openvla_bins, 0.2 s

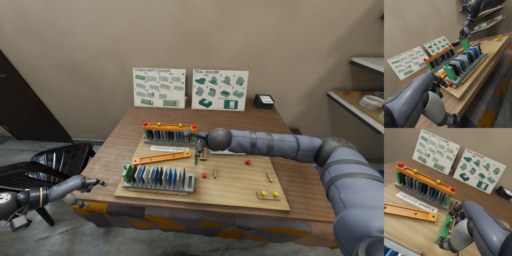R 24 100 640, -29 70 65, 8 -66 75, 33, tips 15 12 125, 16 77 125, 6 45 63, -10 42 56, -22 42 51. L -379 259 546, 42 61 67, -52 77 -38, 47, tips 15 -4 124, 15 -88 126, 6 -43 74, -10 -40 66, -22 -39 59. Base. Head -10 41. Camera 1437, 0 -75 -66

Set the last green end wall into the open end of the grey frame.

119 149 101 127 128 129 47 128 128 128 128 128 128 128 128 128 128 128 128 128 128 128 128 128 128 128 128 128 124 128 128 128 128 128 128 128 128 128 128 128 128 128 128 128 128 128 128 128 128
